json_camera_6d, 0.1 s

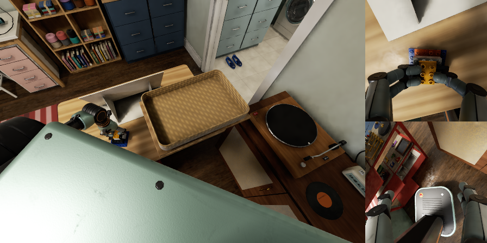R 207 446 787, -14 -12 98, 86 49 18, 126, tips 0 -75 146, 12 74 147, -12 74 147. L -367 71 843, 0 45 89, 100 -2 1, 20, tips 0 21 127, 12 -16 129, -12 -16 129. Base. Camera 1669, 0 -48 -88
{"right": {"position": [0.207, 0.446, 0.787], "rotation": [0.500, -0.865, -0.034, 0.855, 0.487, 0.177], "gripper": 0.126, "thumb": [0.000, -0.075, 0.146], "index": [0.012, 0.074, 0.147], "middle": [-0.012, 0.074, 0.147]}, "left": {"position": [-0.367, 0.071, 0.843], "rotation": [-0.019, -0.892, 0.452, 1.000, -0.015, 0.012], "gripper": 0.020, "thumb": [0.000, 0.021, 0.127], "index": [0.012, -0.016, 0.129], "middle": [-0.012, -0.016, 0.129]}, "base": [0.000, 0.000, 0.000]}

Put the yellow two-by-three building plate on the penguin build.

{"right": {"position": [0.206, 0.444, 0.788], "rotation": [0.499, -0.866, -0.032, 0.856, 0.487, 0.174], "gripper": 0.126, "thumb": [0.000, -0.075, 0.146], "index": [0.012, 0.074, 0.147], "middle": [-0.012, 0.074, 0.147]}, "left": {"position": [-0.368, 0.076, 0.850], "rotation": [-0.028, -0.892, 0.451, 1.000, -0.023, 0.015], "gripper": 0.004, "thumb": [0.000, 0.015, 0.127], "index": [0.012, -0.010, 0.128], "middle": [-0.012, -0.010, 0.128]}, "base": [0.000, 0.000, 0.000]}
